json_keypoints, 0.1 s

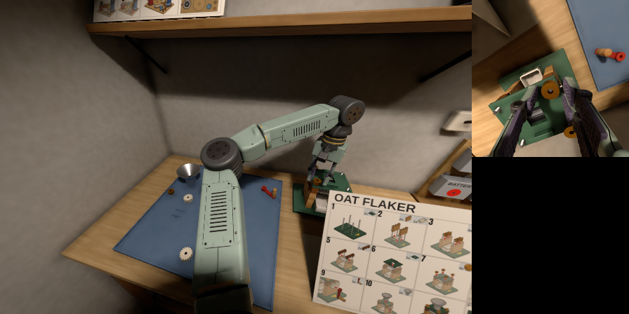R 681 -294 170, 0 -1 -100, 66 75 0, 38. Base. Camera 245 1 550, 83 1 -56, 1 -100 0
{"arm": {"points": [681.6, -293.1, 290.3, 662.3, -315.5, 170.5, 700.6, -272.0, 170.2]}, "base": [0.0, 0.0, 0.000]}

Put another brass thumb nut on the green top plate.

{"arm": {"points": [680.5, -285.1, 309.3, 661.6, -307.8, 189.5, 699.2, -263.7, 189.2]}}
